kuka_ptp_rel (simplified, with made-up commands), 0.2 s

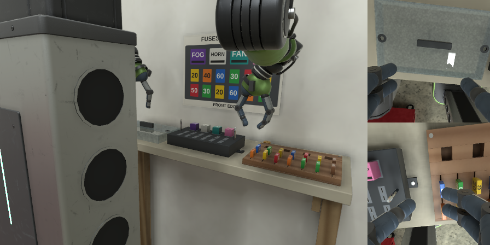R joints -3 -2 95 40 -89 95, 451 -133 957, 1 0 -100, -3 -100 0, 32, tips 0 -25 145, 12 24 147, -12 24 146. L joints 27 -4 103 38 -112 72, 405 312 986, 4 1 -100, -1 -100 -1, 80, tips 0 49 145, 12 -48 147, -12 -48 147. Torso joints 834. Base. Camera -296 -344 1118, 83 52 -22, 54 -84 1

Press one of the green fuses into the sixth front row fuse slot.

R: PTP_REL {A1 5.08, A2 -0.19, A3 -2.76, A4 0.28, A5 -1.14, A6 -5.53}
R: GRIP(32.5)
L: GRIP(80.6)
